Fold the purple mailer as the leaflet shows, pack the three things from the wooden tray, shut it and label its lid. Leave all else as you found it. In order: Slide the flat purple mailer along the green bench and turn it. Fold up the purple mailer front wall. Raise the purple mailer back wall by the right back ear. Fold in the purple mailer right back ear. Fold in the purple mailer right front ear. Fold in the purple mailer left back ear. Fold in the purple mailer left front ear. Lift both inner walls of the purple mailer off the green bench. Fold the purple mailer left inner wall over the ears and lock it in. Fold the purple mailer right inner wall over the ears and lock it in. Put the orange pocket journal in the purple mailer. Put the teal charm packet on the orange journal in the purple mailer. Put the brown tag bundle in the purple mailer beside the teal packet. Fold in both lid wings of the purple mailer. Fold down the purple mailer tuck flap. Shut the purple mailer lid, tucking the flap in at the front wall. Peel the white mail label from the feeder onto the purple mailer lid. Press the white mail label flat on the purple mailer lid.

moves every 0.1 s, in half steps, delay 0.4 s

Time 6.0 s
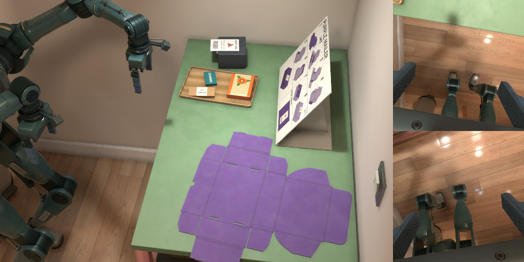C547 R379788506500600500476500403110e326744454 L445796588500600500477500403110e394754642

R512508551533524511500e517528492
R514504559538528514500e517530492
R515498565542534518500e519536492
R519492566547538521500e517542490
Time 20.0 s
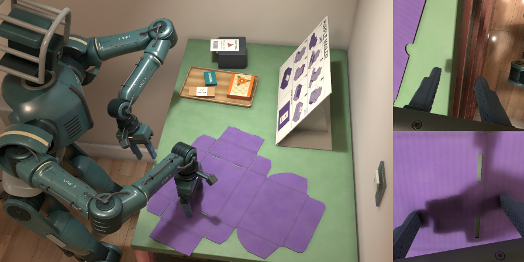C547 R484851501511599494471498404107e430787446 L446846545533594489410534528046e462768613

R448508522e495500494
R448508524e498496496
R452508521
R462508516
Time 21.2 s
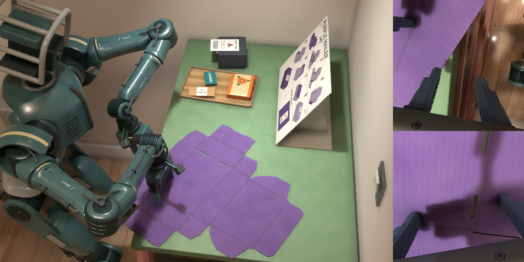C547 R461851511510599495470498404107e428787444 L446846545533594489410534528046e462769613

R531486485500514500500 L502498516500526500500
R550496475500522500500 L502498516500528500500
R565502467502530500500 L501500514500528500500
R571504464500534500500 L501500514500526500500
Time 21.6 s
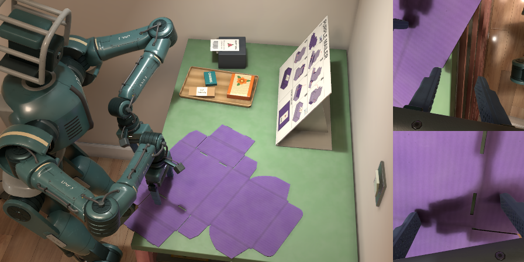C547 R461848511510599495470498405107e428786444 L446846546532594487413534535046e462768616

R565506465500530500500 L499500512500520500500
R551508472500524500500e507498509 L501500508500514500500
R533514484500514500500
R515520492500506500500
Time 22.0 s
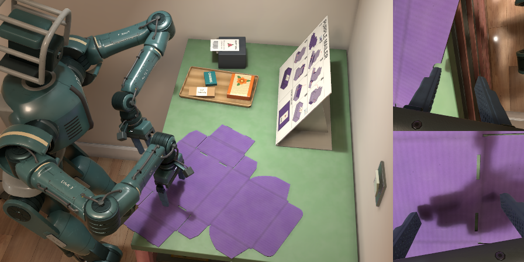C547 R471847506509599494455499411107e428786444 L447845550528594481422534552046e460768625

R504520498
R502512500
R500508500
L500500500
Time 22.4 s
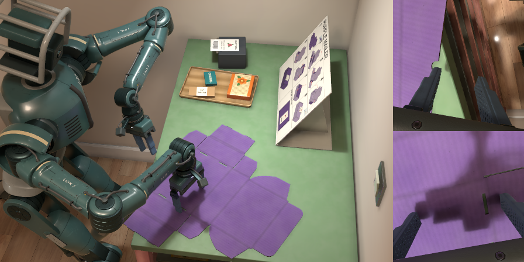C547 R482849500507599493440498420107e430786447 L447845551526594478428534561046e459767629

R492508501
R482508500
R466508500
R454508499
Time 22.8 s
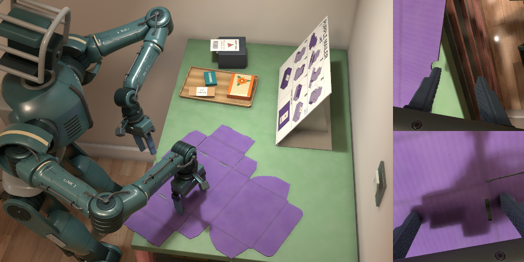C547 R483851500507599492439498421107e430788447 L446845551526594478428534560046e459767629

R450508499
R448508500
R445508498
R445508498
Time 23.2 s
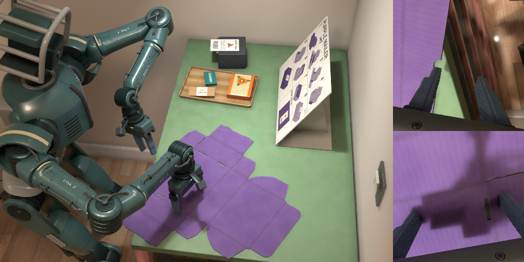C547 R480851500507599492439498421107e429788446 L447845552526594478428534560046e459767629

R445508498e480500480
R450510499e482498482
R460508498
R470508499
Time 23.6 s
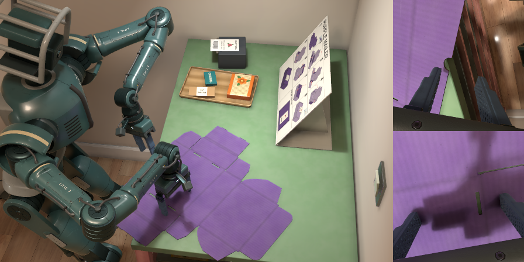C547 R470851500508599492439498420106e425788441 L447845552526594478428534560046e459767629

R482508500
hold
hold
hold
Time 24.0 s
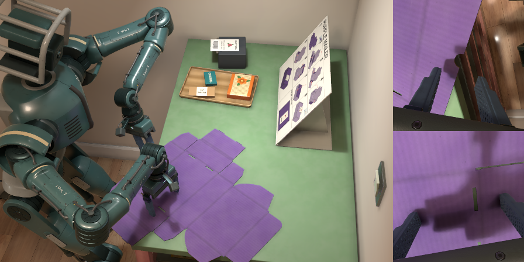C547 R460851500508599492439498420107e421787437 L446845552526594478428534560046e459768629

L508502497500506500500
L515506494500510500500
L517514492500510500500
L515520492500508500500
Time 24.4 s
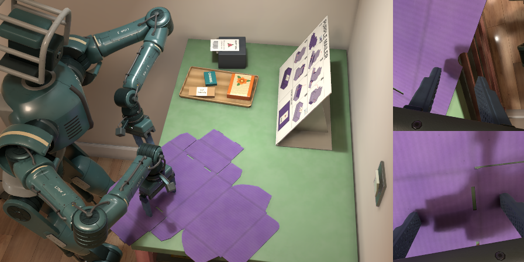C547 R459851499508599492439498421107e421787437 L447845552526594478428534560046e459768629

L513520491
L513516489
L511508491
L507502493
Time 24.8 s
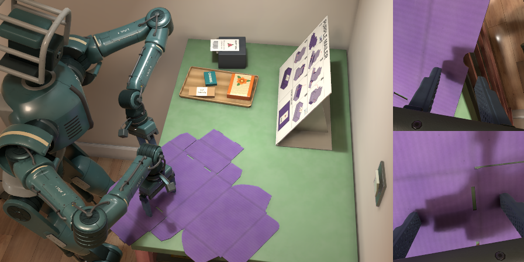C547 R459851499507599492439498421107e421787437 L449847550524594476432534565046e459769630

L504496496
L502490496
L504482496
L506474495
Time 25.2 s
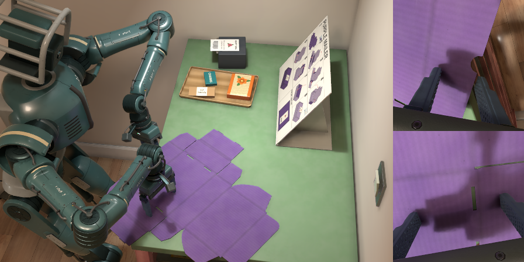C547 R459851499507599492439498421107e421787437 L452850548524594476433534566046e460771628

L511466491500500498497
L517462488
R494510501500500500500 L522460482e494470497
L529462475
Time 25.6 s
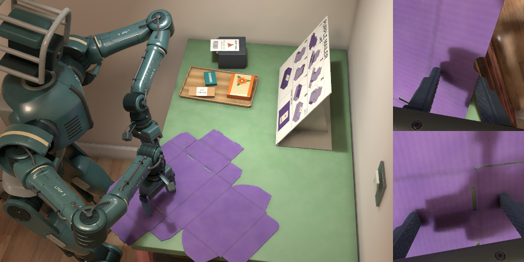C547 R459851499507599492439498421107e421787437 L452848548524594476433534566047e460770628

L535468468
L538480464498500500495
L544492459
L547504455500500502494
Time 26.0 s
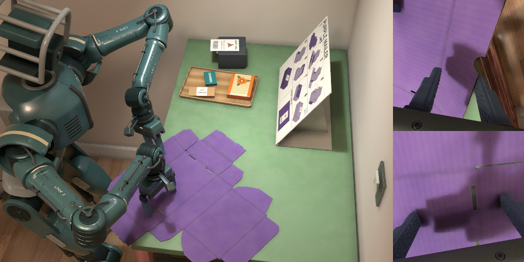C547 R459851499509599492438499421107e420787436 L456840546524594477433533566046e459765628

L544510457502500504500
L540514460505500506500
L533520468505500506500
L522524476505500506500
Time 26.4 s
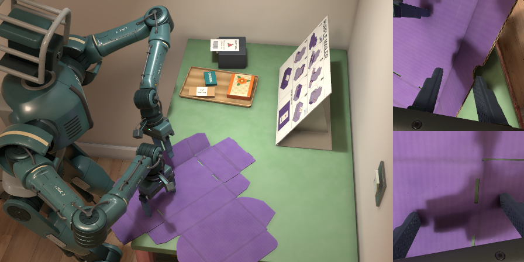C547 R458851499508599492439498421107e421787437 L464837539523595477433532567038e459763624

L514520482502498504500
L511514487502498502500
hold
hold
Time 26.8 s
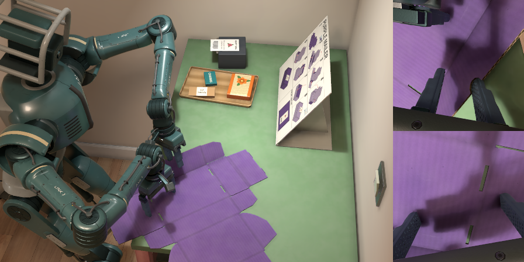C547 R458851499508599492439498421107e421787437 L471841532519596482432526568037e462766615

L502502496498500500500
R498508502
hold
hold
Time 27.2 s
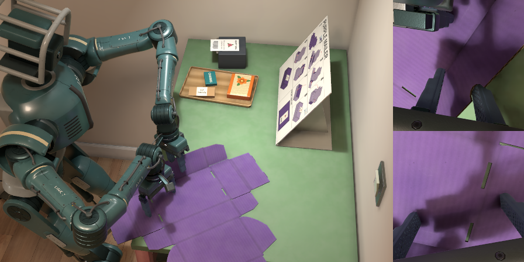C547 R458851499508599492438498421107e421787437 L473843530517597484431524568037e462769611

L496494500498500498500
L491488507498500498497
L485482514e494478519
L478482520500500502491
L471494527507500509500
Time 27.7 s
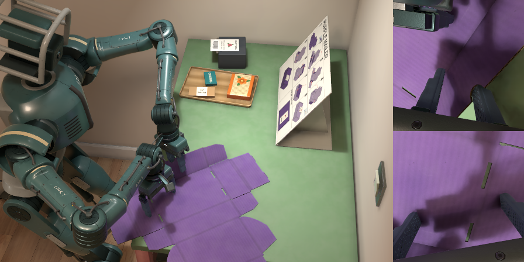C547 R458851499508599492438498421107e421787437 L473843530517597483431524568037e463769612

R498506502 L467506530514500515489
R500492502 L469514527518500516500
R500472500 L472518523516500516494
R502450498502500500497 L482514518511500513500
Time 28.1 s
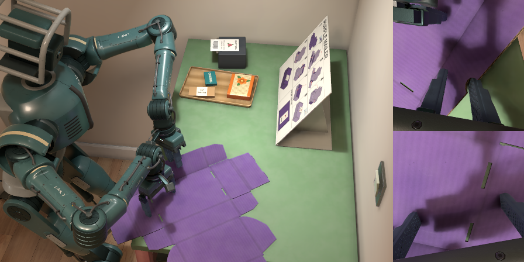C547 R458851499508599492439498421107e421787436 L470840533518597483431524568027e461766615

R506440495504498500494 L489510511507500509488
R517446488510494497500 L495506507505500506500
R530458481515490494492
R541472473521486492500
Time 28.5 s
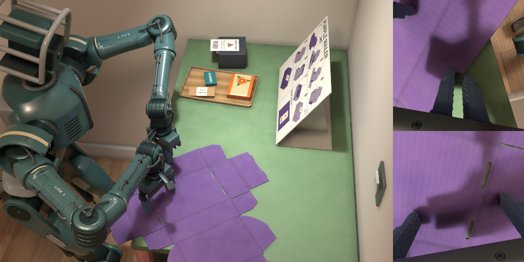C547 R458848499508599492439498421107e420786436 L463843539507600494429509570012e462766615

R551480466525482491492
R554484462527482491500e463508476
R556484464529482491492e472506479
R554484464529482491500
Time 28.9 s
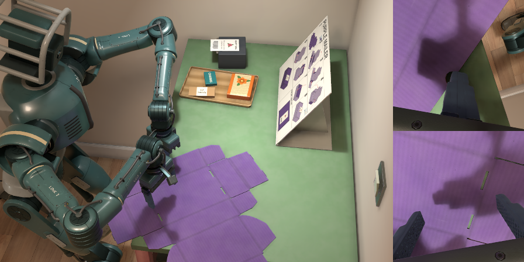C547 R462837497510600500442505418093e417782433 L462844541502600497429503570000e462767614

R554484462527480489492
R554482462527480489500
R554482464529482491492
R554484464529482491500
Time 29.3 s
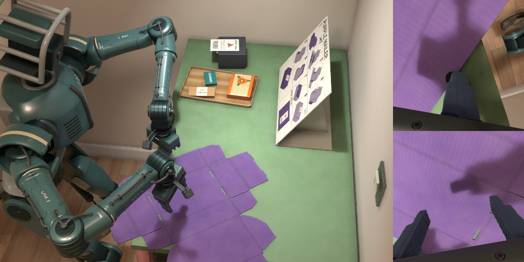C547 R473833489514597522455526415077e409784428 L462844541502600497429503570000e462767614

R552484462527480489492
R552482462527480489500
R550482464527482491496
R539486472519488492500
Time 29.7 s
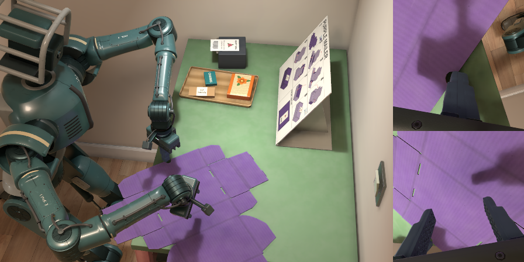C547 R485829481515588545469547418062e408788427 L462844541502600497429503570000e462767614

R524494481512492495500
R511498491506496497500
hold
hold
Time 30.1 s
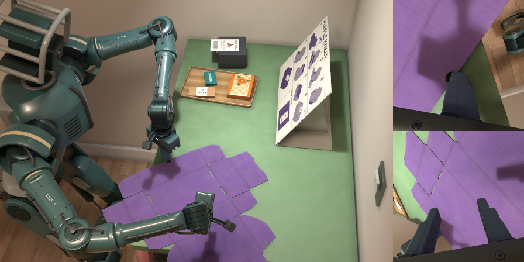C547 R497825474512575565484566427050e415791432 L462844541502600497429503570000e462767614

R500500498
R500500500500502500503
R494504503496504502500 L498498502
R487508509492508505509 L499494506
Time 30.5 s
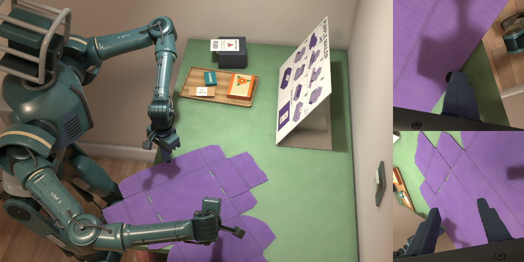C547 R500824471511571570489571430050e419792435 L462844541502600497429503570000e462767614

R477514514487518507500e469488473 L499490510
R470520519483524512506e461486470 L499488512
R464522522481526512500 L499490510500502498500
R464522524481526512506 L501494506498502498510
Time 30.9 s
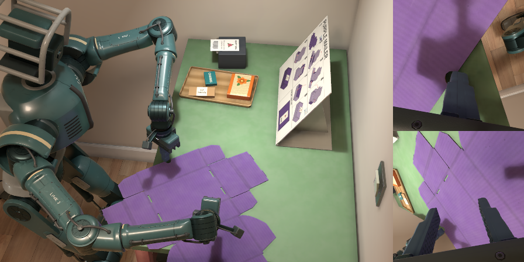C547 R499825472512572568486569429057e418792434 L461844541502600497429503570000e462767615

R464522524481526512500 L504496504496504496508
R464522524479526512506 L506498503496506496510
R464522522479526512500 L508500501496508496500
R462522522481526514506 L508500499493508495506
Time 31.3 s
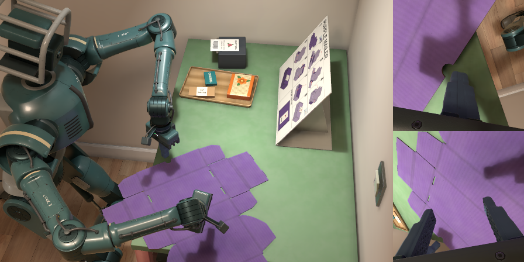C547 R492829476518582555468558425069e410790429 L461842543503600497430504571000e461766617

R462522522481526514500 L510500499491508495500
R462522522481526514506 L510502501493510495505
R462522522481526512500 L510502501493510495500
R462520522479526512506 L510502501493510495505
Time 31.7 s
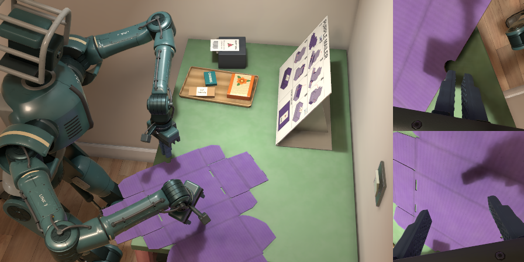C547 R484834481519591538449542425081e406787426 L463841544505600493433509574014e461766620

R462520524479526514500 L510500499491510495500
R460522522481528514506 L508500499493508495505
R460520522481528512500e528490519 L508500501493508495500
R460520522481526512504e531486523 L508502499493510495504
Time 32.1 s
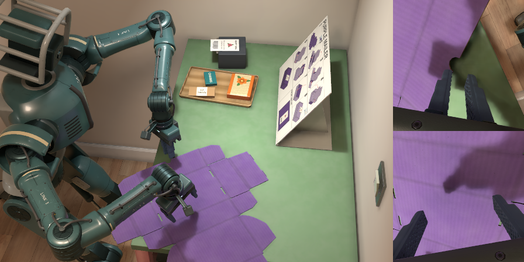C547 R476839485517597520431526432093e408786427 L465841544509599487439516578023e460767623

R464522520481524512500e533496525 L510502501493510495500
R469524515483520510500 L510500501492510497505
R479526512489514507500 L510498499491510495500
R489530507 L510500499493508495505
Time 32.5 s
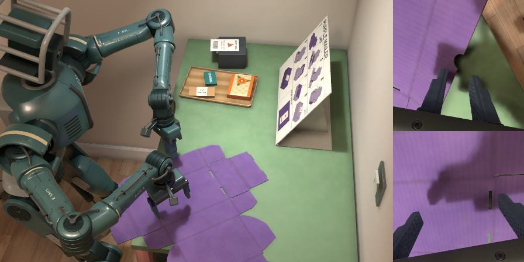C547 R467843490510599502417509445104e413784430 L467841544512598481446522581033e460768627

R496528502500502502500 L510502499493508495500
R498526500 L508502499493508495500
R500518500 L506500501496508496500
R500520500 L506500499496504498500
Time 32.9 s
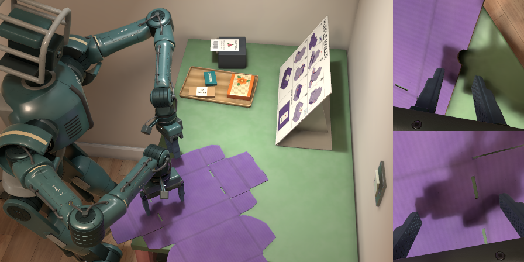C547 R462848494504599490410499456105e419784435 L469841544514596474453529583042e459770630

R500522500 L504502498498502500500
L502502500
hold
hold
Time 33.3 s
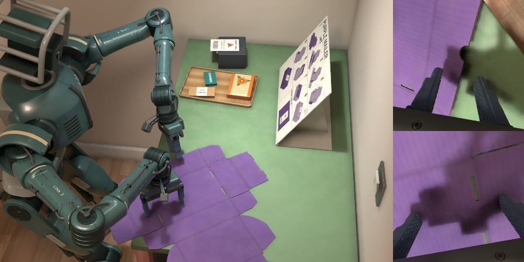C547 R461851494503599490410499456105e420786436 L471841544515594470459534585043e458771633

hold
L504508496
R500522500498500502500 L507514489e505500487
L508518483
R500522500498500504500 L512514479
L514502478
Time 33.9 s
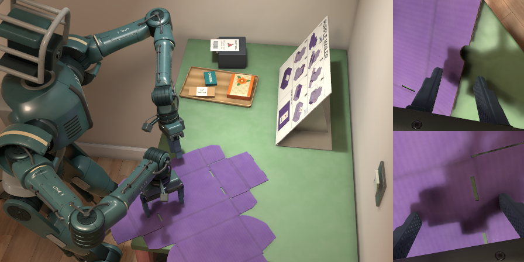C547 R461851494503599490410499456105e420786436 L471842544515594469459534585043e458771633

L514486476
L514474476
L515468472
R500522500499500506500 L518470466
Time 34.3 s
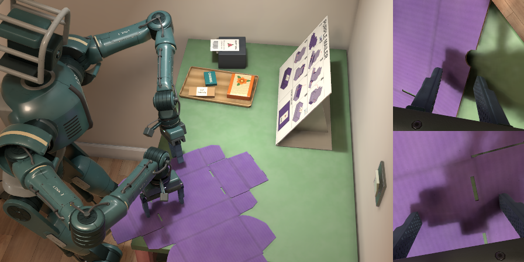C547 R461851494503599490410498456105e420786436 L472845541515594469459534585043e460772630

L522474457
L527482449498500500497
R500522500498500504503 L528492447
R500522500498500504503 L524500457500500500496
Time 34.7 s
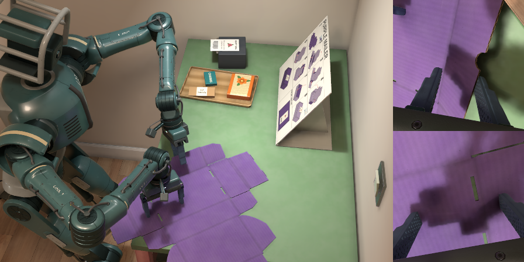C547 R461851494504599489410499456105e420786436 L474840536514594470459533585044e461771625

R500522500499500506503 L515504472502500500500
R500522500499500506503 L510506485e500494484
R500522500498500504503 Le499494494
L504504496
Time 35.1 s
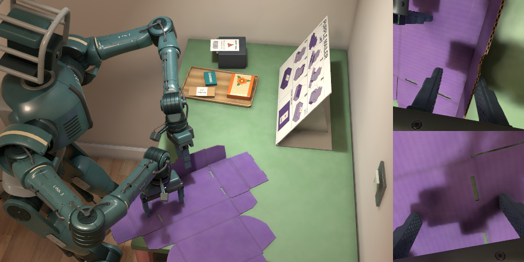C547 R461851494503599489410499457104e420786436 L479835527514594470459533585043e462770617

hold
hold
hold
L507508489500500500497
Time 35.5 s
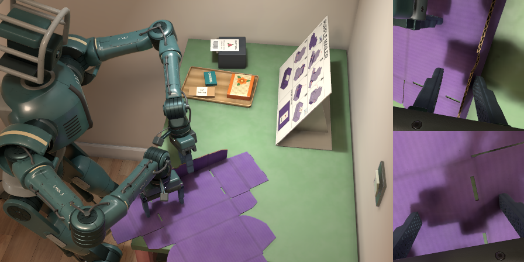C547 R461851494503599489410499457104e420786436 L480835523514595471459532585041e463769612

L510514481502500502496
L515522472504500504500
L517528468506500503500
L515532470506500503500
L512532479506500503500
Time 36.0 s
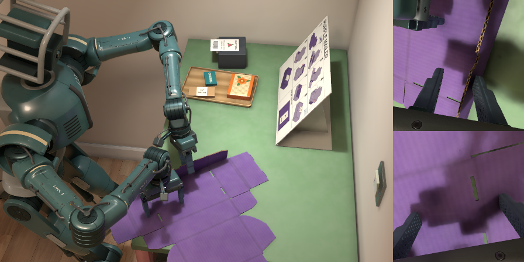C547 R461851494504599489410499457104e420786436 L481836522514595472459532585037e463769611

L508528485504500504500
L507526489
L505524491
hold
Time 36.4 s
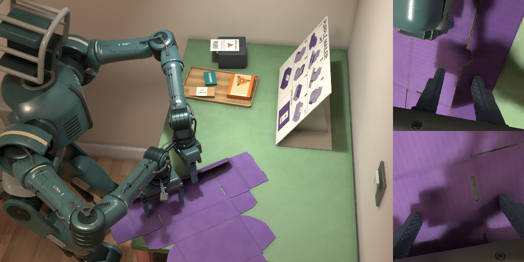C547 R461851494504599489410499457104e420786436 L484840516512597477458526587037e463773602

L502514498
L499506506496502500497
L494498517
L489494527500500500492
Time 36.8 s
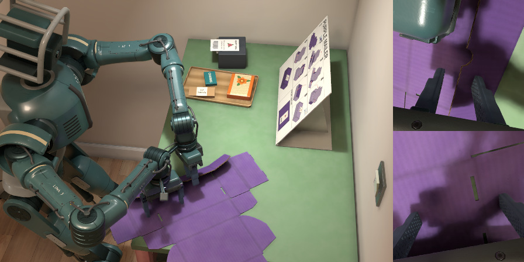C547 R461851494504599489410499457104e420786436 L484841515511597479457524587038e463774599

L484502536511500505500
R500518500 L482512540517500510490
R500504500 L484520538521500512500e499496494
R500484500 L486524534521500510492e499496490
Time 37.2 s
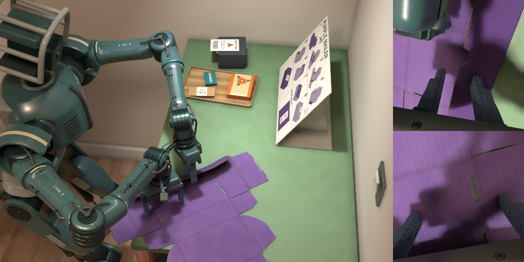C547 R461851494504599489410499457104e420786436 L483840518511597478458525587030e463773602

R504458498500498504500 L490520523515500508500e499498490
R508438495504494500493 L494512515511500505488e501504490
R515444490510488495500 L497504506e501504494
R527460485513482493491 Le500498498
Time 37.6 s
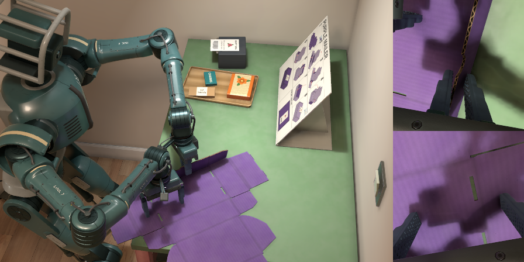C547 R461851494502599489410497457107e420786436 L479842526505599490457511590014e463771604

R534476480517478490500
R538484480521474488494
R540486478521474486500
R540488478521474486494
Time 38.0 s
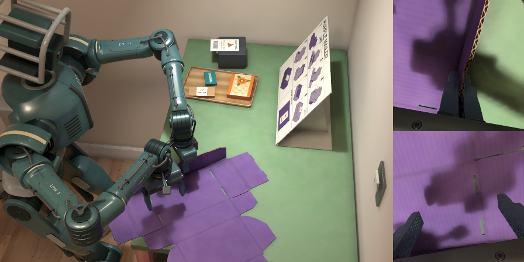C547 R464839492505600494413501451096e418782435 L478844529502600496456504590003e463772603

R540488478521474488500
R538486478521474488494
R538486478521474486500e485504490
R538486478519474486494
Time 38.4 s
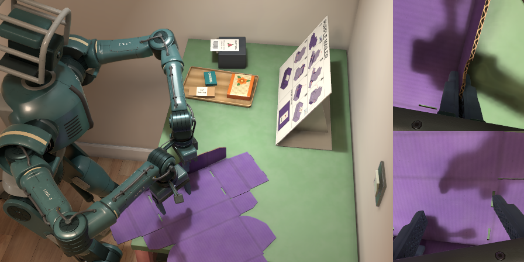C547 R472835488513599511425517437084e412783430 L478844529502600496456504590003e463771603

R538486478519474486500
R538486478521474488494
R536486478521474488500
R536486478521474486494
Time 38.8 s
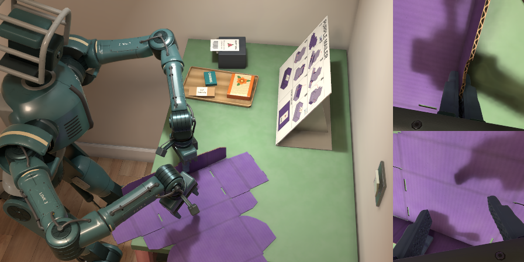C547 R481832483517594530441534427072e407785427 L478844529502600496456504590003e463771603

R536486478521474486500
R536486476519474488494
R534486478519474488500
R532488478519476486500
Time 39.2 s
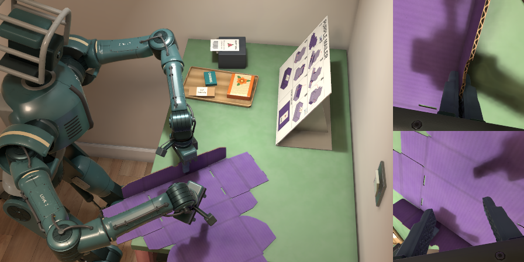C547 R489829478518586548459551424060e408787427 L478844529502600496456504590003e463771603

R524490483515480488500
R517494488509488493500
R510496495504494498500
R502500500500498500497
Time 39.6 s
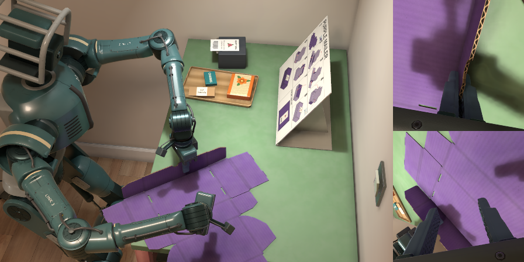C547 R496826473514576564480565427052e413791431 L478844529502600496456504590003e463771603

R500500500500500500497
hold
hold
hold
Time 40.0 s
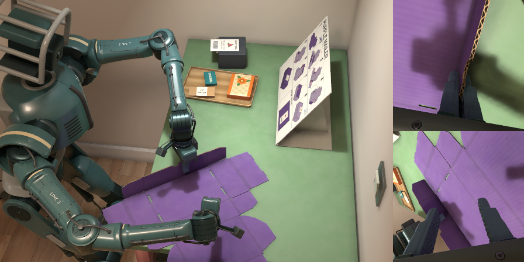C547 R499824471511571570488571430052e418792435 L478844529502600496456504590003e463771603

R494502497504500502500 L496498504502496502500
R487502495508498503503 L493492509502490502500
R479504490515496504500 L488482515500484500500
R470502487521496506500 L484472522500478500500
R466504486523494508500 L482466524500476500500
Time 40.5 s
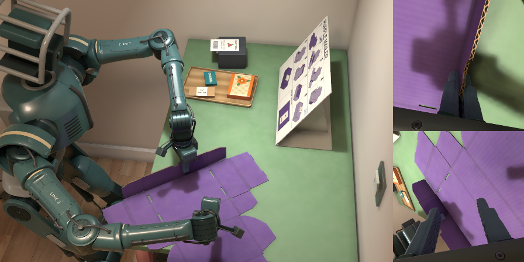C547 R499825471511571570488571430049e418792435 L478844529502600496456504590003e463771603

R466504488523494508500 L480464522500476500500
R466506488523494510500 L480458522500476502500
R466504486523494510500e487510495 L482454520500476502500
R466504486523494508500 L484452518500478500500
